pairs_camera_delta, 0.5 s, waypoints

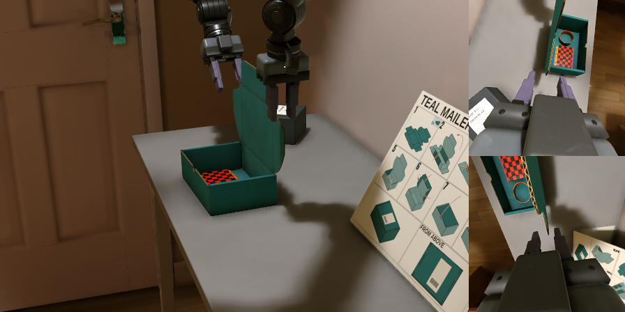R 95 -88 1580, 0 89 45, 95 -14 28, 30. L -9 -173 1897, 23 92 -33, -95 14 -28, 47. Base. Camera 706, -4 -93 -36

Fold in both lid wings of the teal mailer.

R: position x=+0 y=+0 z=+0 rotation rx=-0.4 ry=+0.1 rz=+0.1 | L: position x=+0 y=+0 z=+0 rotation rx=+0.2 ry=-0.1 rz=+0.0 grip=-15 | base forward=+0 left=+0 turn_left=+0.0
